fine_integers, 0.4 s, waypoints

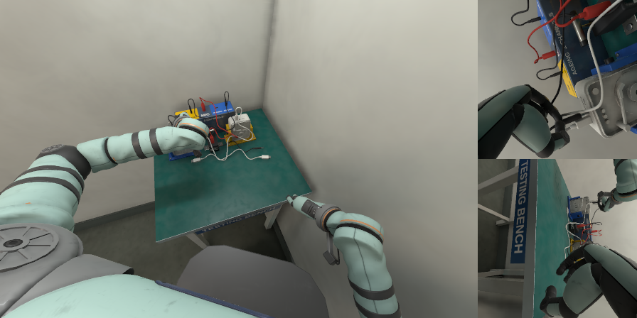R 353 -109 861, 49 -12 -86, 36 93 7, 12, tips 15 22 91, 15 57 92, 5 36 62. L 502 367 959, 4 88 -48, -100 2 -5, 0, tips 14 -32 90, 16 -45 93, 6 -38 53. Base. Head 14 49. Camera 121 19 1380, 56 16 -81, 24 -97 -2
35334,-10936,86110,5046,25587,-379,1169,1471,2224,9097,1454,5665,9178,547,3640,6235,50162,36721,95891,-15609,15489,8751,0,1428,-3170,9044,1564,-4488,9273,571,-3764,5286,0,0,0,2388,8497

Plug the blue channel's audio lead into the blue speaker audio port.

35331,-10939,86109,5047,25585,-376,1166,1472,2203,9098,1458,5632,9172,471,3654,6263,50047,36907,95431,-15611,15487,8752,0,1577,-4265,8511,1811,-3338,8519,572,-3764,5300,3,-12,-5,2379,8495
